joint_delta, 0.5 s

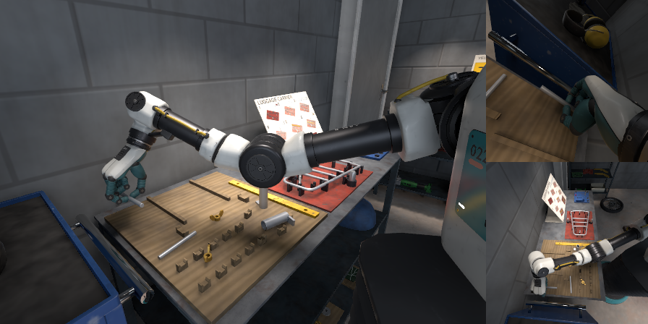R joints 71 6 50 35 -96 -54, 686 -195 89, -1 -1 -100, 52 85 -1, 0, tips 17 36 105, 19 56 108, 7 45 63, -10 42 56, -22 41 51. Torso joints 282. Base. Camera 292 276 393, 20 -91 -36, -98 -20 -2

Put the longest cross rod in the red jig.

R494502514503494503500t501504498i501495497m500500501r500500500l501499501 B442465473
